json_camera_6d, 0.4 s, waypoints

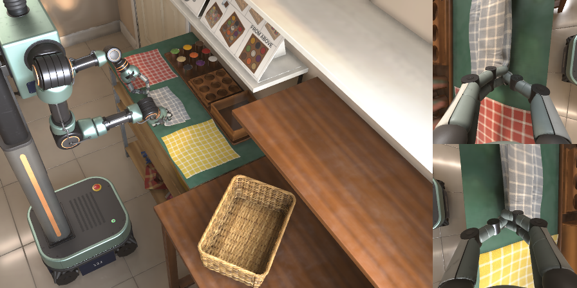R -232 -105 1997, 15 14 98, 79 -62 -3, 0, tips 0 -4 143, 12 1 143, -12 9 146. L -331 -245 2112, 53 64 56, -78 62 4, 0, tips 0 5 143, 12 -3 144, -12 -8 146. Base. Camera 1484, 3 -65 -76
{"right": {"position": [-0.232, -0.105, 1.997], "rotation": [-0.599, -0.774, 0.204, 0.786, -0.617, -0.032], "gripper": 0.000, "thumb": [0.000, -0.004, 0.143], "index": [0.012, 0.001, 0.143], "middle": [-0.012, 0.009, 0.146]}, "left": {"position": [-0.331, -0.245, 2.112], "rotation": [0.326, 0.460, -0.826, -0.785, 0.619, 0.036], "gripper": 0.000, "thumb": [0.000, 0.005, 0.143], "index": [0.012, -0.003, 0.144], "middle": [-0.012, -0.008, 0.146]}, "base": [0.000, 0.000, 0.000]}

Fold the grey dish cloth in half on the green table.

{"right": {"position": [-0.243, -0.096, 1.999], "rotation": [-0.603, -0.772, 0.201, 0.782, -0.622, -0.046], "gripper": 0.000, "thumb": [0.000, 0.006, 0.138], "index": [0.012, -0.002, 0.142], "middle": [-0.012, -0.003, 0.141]}, "left": {"position": [-0.341, -0.236, 2.114], "rotation": [0.323, 0.461, -0.827, -0.780, 0.624, 0.044], "gripper": 0.000, "thumb": [0.000, -0.003, 0.138], "index": [0.012, 0.002, 0.142], "middle": [-0.012, 0.002, 0.141]}, "base": [0.000, 0.000, 0.000]}
